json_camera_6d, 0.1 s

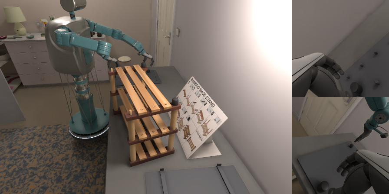R -307 -269 1603, -1 83 55, 90 -23 36, 43, tips 15 18 124, 21 76 125, 4 75 125. L 26 -326 1716, -1 83 56, -99 9 -14, 43, tips 15 -18 124, 22 -76 126, 4 -75 125. Base. Camera 767, 0 -83 -55
{"right": {"position": [-0.307, -0.269, 1.603], "rotation": [-0.432, -0.501, 0.750, 0.902, -0.232, 0.365], "gripper": 0.043, "thumb": [0.015, 0.018, 0.124], "index": [0.021, 0.076, 0.125], "middle": [0.004, 0.075, 0.125]}, "left": {"position": [0.026, -0.326, 1.716], "rotation": [0.169, 0.552, -0.817, -0.986, 0.088, -0.145], "gripper": 0.043, "thumb": [0.015, -0.018, 0.124], "index": [0.022, -0.076, 0.126], "middle": [0.004, -0.075, 0.125]}, "base": [0.000, 0.000, 0.000]}

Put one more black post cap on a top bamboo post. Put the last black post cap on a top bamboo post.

{"right": {"position": [-0.306, -0.248, 1.617], "rotation": [-0.432, -0.502, 0.749, 0.902, -0.236, 0.362], "gripper": 0.043, "thumb": [0.015, 0.018, 0.124], "index": [0.021, 0.075, 0.125], "middle": [0.004, 0.075, 0.125]}, "left": {"position": [0.027, -0.315, 1.722], "rotation": [0.169, 0.550, -0.818, -0.986, 0.090, -0.143], "gripper": 0.043, "thumb": [0.015, -0.017, 0.124], "index": [0.022, -0.076, 0.126], "middle": [0.004, -0.075, 0.125]}, "base": [0.000, 0.000, 0.000]}
